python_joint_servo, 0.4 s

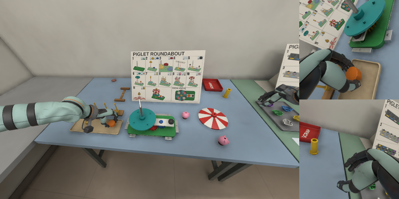R joints 97 81 -96 74 100 -37 68, 696 -433 84, 20 34 -92, 87 -50 0, 33, tips 12 17 104, 20 62 105, 5 62 105. L joints 78 96 -77 124 82 -41 40, 504 285 35, 0 1 -100, -87 49 0, 27, tips 13 -20 104, 20 -59 105, 6 -59 105. Torso joints 136. Base. Head 11 26. Camera 230 17 469, 73 17 -67, 18 -98 -5
right.servo_j([1.699, 1.422, -1.670, 1.294, 1.743, -0.650, 1.193])
right.gripper.move(0.033)
right.move_thumb(0.012, 0.017, 0.104)
right.move_index(0.020, 0.062, 0.105)
right.move_middle(0.005, 0.062, 0.105)
left.servo_j([1.365, 1.679, -1.341, 2.156, 1.423, -0.712, 0.696])
left.gripper.move(0.027)
left.move_thumb(0.013, -0.020, 0.104)
left.move_index(0.020, -0.059, 0.105)
left.move_middle(0.006, -0.059, 0.105)
torso.move(0.136)
base.move(0.000, 0.000, 0.000)
head.move(0.189, 0.457)

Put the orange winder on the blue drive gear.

right.servo_j([1.696, 1.418, -1.670, 1.290, 1.745, -0.649, 1.190])
right.move_thumb(0.012, 0.016, 0.105)
right.move_index(0.021, 0.063, 0.105)
right.move_middle(0.006, 0.062, 0.105)
left.servo_j([1.540, 1.652, -1.328, 2.336, 1.437, -0.959, 1.055])
left.gripper.move(0.012)
left.move_thumb(0.013, -0.031, 0.102)
left.move_index(0.019, -0.053, 0.104)
left.move_middle(0.005, -0.053, 0.103)
